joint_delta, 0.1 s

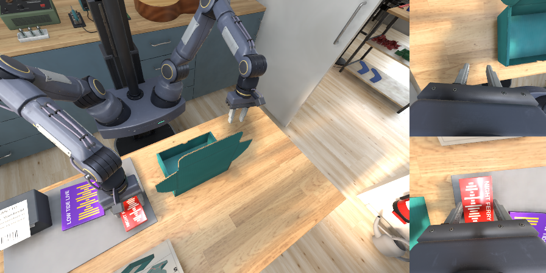R joints 10 34 24 88 -44 54 29, 570 -200 39, 28 0 -96, 2 -100 0, 69. L joints 22 13 23 91 -20 70 -7, 466 285 138, 14 -11 -98, -20 -98 8, 40. Torso joints 388. Base. Camera 799 -123 714, -45 35 -82, 50 86 10

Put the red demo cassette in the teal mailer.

R487469515466531562476491 B500500500
